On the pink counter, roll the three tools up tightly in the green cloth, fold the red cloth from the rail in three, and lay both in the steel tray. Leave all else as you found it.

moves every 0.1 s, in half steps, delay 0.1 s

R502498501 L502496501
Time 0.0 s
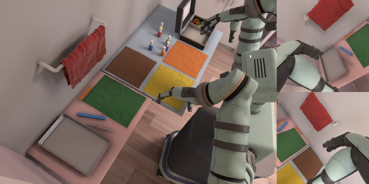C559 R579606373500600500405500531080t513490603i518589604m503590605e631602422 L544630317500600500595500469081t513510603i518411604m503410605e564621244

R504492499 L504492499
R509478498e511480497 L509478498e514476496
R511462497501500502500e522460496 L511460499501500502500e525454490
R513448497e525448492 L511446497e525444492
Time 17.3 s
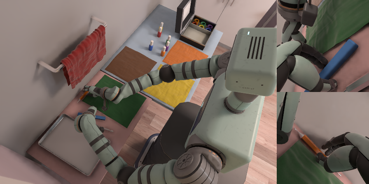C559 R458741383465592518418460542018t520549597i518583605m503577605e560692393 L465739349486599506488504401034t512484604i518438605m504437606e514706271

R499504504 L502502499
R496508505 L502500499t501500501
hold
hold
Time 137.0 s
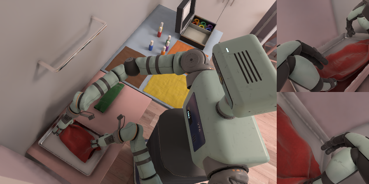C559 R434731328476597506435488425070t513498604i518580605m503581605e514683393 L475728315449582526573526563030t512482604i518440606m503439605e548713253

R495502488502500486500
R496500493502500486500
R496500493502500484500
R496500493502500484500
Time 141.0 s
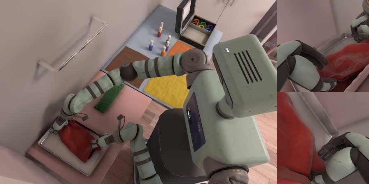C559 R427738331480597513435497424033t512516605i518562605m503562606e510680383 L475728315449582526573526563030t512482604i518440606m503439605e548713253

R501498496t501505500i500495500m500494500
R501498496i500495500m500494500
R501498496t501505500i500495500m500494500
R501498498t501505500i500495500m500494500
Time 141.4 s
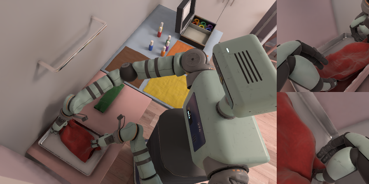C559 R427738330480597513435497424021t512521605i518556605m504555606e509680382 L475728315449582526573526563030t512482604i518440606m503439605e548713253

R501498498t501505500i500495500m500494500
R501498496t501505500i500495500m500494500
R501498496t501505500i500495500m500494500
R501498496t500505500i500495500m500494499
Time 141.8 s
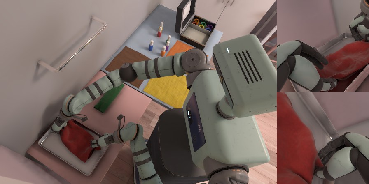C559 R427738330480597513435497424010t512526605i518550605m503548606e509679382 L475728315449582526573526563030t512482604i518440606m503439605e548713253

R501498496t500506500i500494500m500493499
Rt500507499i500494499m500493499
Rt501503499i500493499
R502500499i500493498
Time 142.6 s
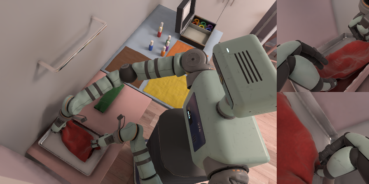C559 R426738329480597513435497424002t512527605i519542606m503541606e509679381 L475728315449582526573526563030t512482604i518440606m503439605e548713253

Rt502521493i499489495m500492496
hold
hold
R501496498t502519493
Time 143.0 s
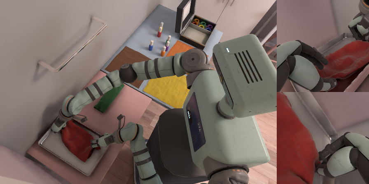C559 R426738329480597513435497424000t512530605i520542605m502539605e509679381 L475728315449582526573526563030t512482604i518440606m503439605e548713253

R499492496t502519493
R496484493
R493478488499500502500
R490480483500500506500
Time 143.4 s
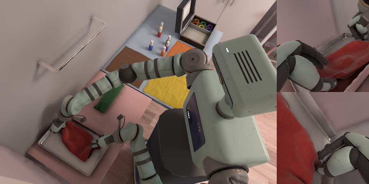C559 R426737328480597513435497424000t512530605i521542605m502538605e508678380 L475728315449582526573526563030t512482604i518440606m503439605e548713253

R489484480499502510500
R487488480498504516500
R487492480498506522500
R490496485499506520500
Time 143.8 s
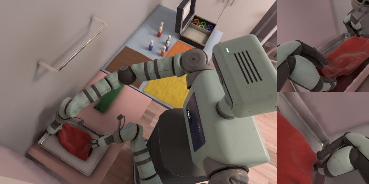C559 R422734324473595513435491425000t512530605i521542605m502538605e508678376 L475728315449582526573526563030t512482604i518440606m503439605e548713253

R494498490498504516500
hold
R502496499
hold
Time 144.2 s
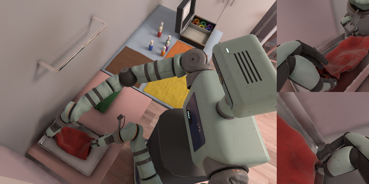C559 R420734322463592512434483427000t512531605i521542605m502538605e509680376 L475728315449582526573526563030t512482604i518440606m503439605e548713253

hold
R502500499501500496500
R502504499502500492500
R502508499504500487500
R505510495504498485500
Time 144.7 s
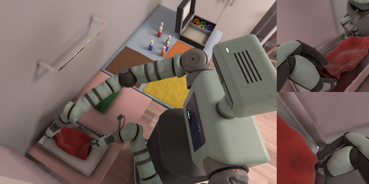C559 R420735322464593513433484427000t512531605i521542605m502538605e508679374 L475728315449582526573526563030t512482604i518440606m503439605e548713253

R511506491503498488500
R517502490502500494500
R519500491
R519498491501500498500
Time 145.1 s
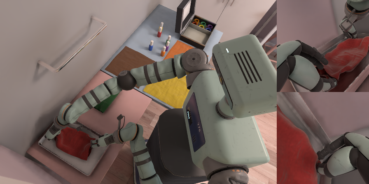C559 R421737320473595515433493426000t512530605i521542605m502538605e508677370 L475728315449582526573526563030t512482604i518440606m503439605e548713253

R517498492
R512498495
hold
hold
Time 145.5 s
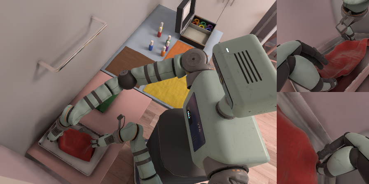C559 R424738319474595515433493426000t512530605i521542605m502538605e508679371 L475728315449582526573526563030t512482604i518440606m503439605e548713253

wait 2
R502494499t502516494i496492496m502497498
Rt501504498i497502500m501507501
Rt500490500i498515501m500519501
Rt500484500i500520500m500519500
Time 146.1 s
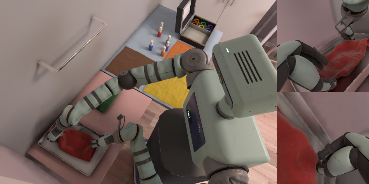C559 R424737318474595515433493426000t512531605i519544606m503541605e508678371 L475728315449582526573526563030t512482604i518440606m503439605e548713253

Rt501482500i499519499m501517499
Rt500490500i499511499m501511499
R504496499i499503500
Rt500499500
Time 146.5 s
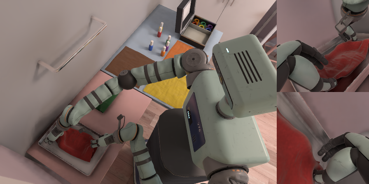C559 R424737318474595515433493426035t513515605i518564605m504561605e508678371 L475728315449582526573526563030t512482604i518440606m503439605e548713253

R502494499t500501500i500499500
R504490499
R507484498e495492509
R510478501
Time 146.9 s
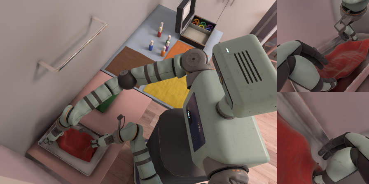C559 R424737318474595515433493426036t513515605i518564606m504564605e508678371 L475728315449582526573526563030t512482604i518440606m503439605e548713253

R514468502
R520460501
R529456500
R535456501
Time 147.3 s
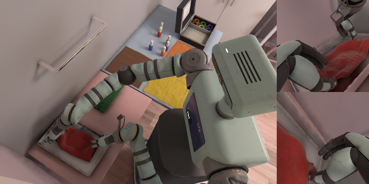C559 R427731318474595515433493426036t513515605i518564605m504564605e507677377 L475728315449582526573526563030t512482604i518440606m503439605e548713253

R529466502
R520476501m500499500
hold
hold
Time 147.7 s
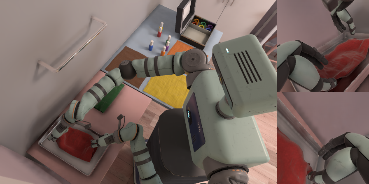C559 R433724319474595515433493426036t513515605i518564605m504564605e508677384 L475728315449582526573526563030t512482604i518440606m503439605e548713253

hold
R504496499
hold
hold
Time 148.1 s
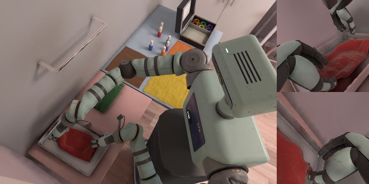C559 R433724319474595515433493426036t513515605i518564605m504563605e508677384 L475728315449582526573526563030t512482604i518440606m503439605e548713253

R502498507496500505500t500497500i500502500m500503500 L497498497499500496500
R503498513493500509500t500492500i500508500m500509500 L491500493500500492500
R504500522488500513500t500486500i500513500m500514500 L484502489501500490500
R507502529485502517500t500485500i500514500m500514500 L479504486502500486500e481488495
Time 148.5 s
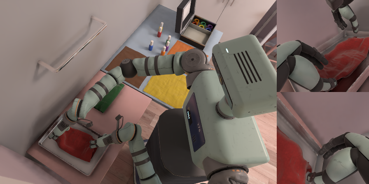C559 R433724320470595512433488427045t513511605i518568606m504569605e509678387 L474728314452584526574523563030t512482604i518440606m503439605e547713253

R506500531484502519500 L477504485502500484500
R507500529484500520500 L477504485502500484500
R508502529486500521500 L479506486502500484500
R507502529486500519500 L481506486502500486500
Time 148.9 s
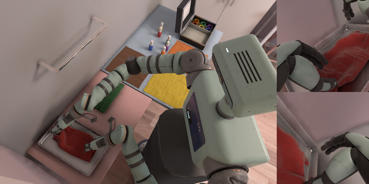C559 R433724327457590500436470430069t512498605i518580606m504580605e515684396 L469730311462588528576512564030t512482604i518440606m503439605e544711252

R503504526487500515500 L484512489501500490500
R502510521488500513500 L490518491
R501518513 L493522494
R498522506 L497522495
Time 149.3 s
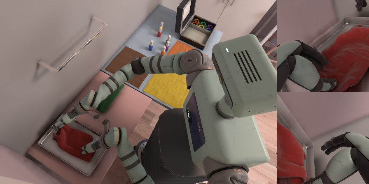C559 R433727332447585492440457433070t512498605i518580606m504580605e522690402 L466734309468590528577507564030t512482604i518440606m503439605e542709252

R496524501 L499516498
R495522496 L501508498
R494514492
R491506487
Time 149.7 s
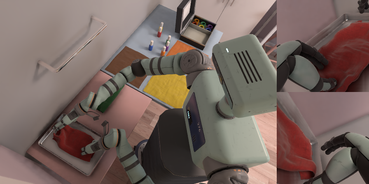C559 R432732332447585492440456433070t512498605i518580606m504580605e523692400 L465738309468590528577508564030t513482604i518440606m503439605e542709252

R490502485
R488500484
R486500490
R486498498
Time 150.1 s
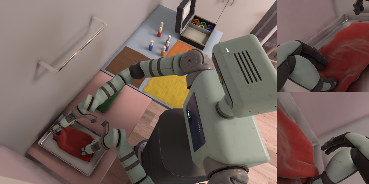C559 R429733329447585492440456433070t512498605i518580606m504580605e521692396 L465738309468590528577507564030t513482604i518440606m503439605e542709252

R484498506 Lt500500501
R483496510
R483496510
R485498510
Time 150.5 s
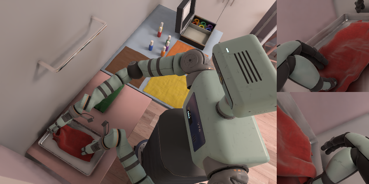C559 R425734330447585492440456433070t512498605i518580606m504580605e518689394 L465738309468590528577507564030t513482605i518440606m503439605e542709252

R487496511
R490496512
R498492516
R507492519 Lt500500499
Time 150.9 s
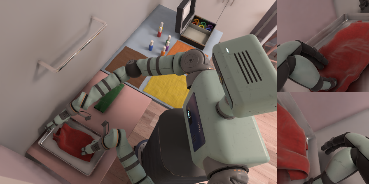C559 R422733333447585492440456433070t512498605i518580606m504580605e516686393 L465737309468590528577507564030t513482605i518440606m503439605e542709252

R512488518
R513482514
R514470508
R514462502
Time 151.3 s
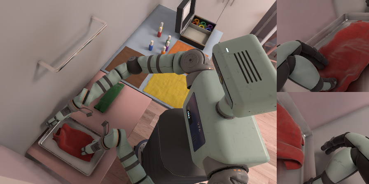C559 R424731337447585493440456433070t512498605i518580606m504580605e517686398 L465738309468590528577507564030t513482604i518440606m503439605e542709252

R511466499
R507474496 Lt499500500
R505484497
hold
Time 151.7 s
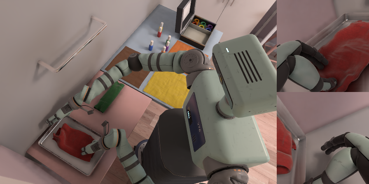C559 R426725337447585493440456433070t512498605i518580606m504580605e518684402 L465738309468590528577508564030t513482604i518440606m503439605e542709252

hold
hold
R504498495503500497500t500505500i500495500m500494500
R507498490507498490500t500511500i500490500m500488500 Lt499501501
R509500484509496482500t500511500i500489500
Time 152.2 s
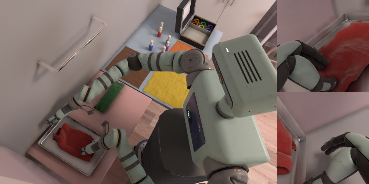C559 R426725336449586494439459432065t513500605i518577606m504577605e518683402 L465738309468590528577508564030t513482604i518440606m503439605e542709252

R512502478513496475500t500504500i500496500m500495500
R515502477519496470500t500503500i500497500m500498500
R515502475519494468500e460440464 Lm500499501
R515506475516494471500t500507500i500495500m500497500e466454457
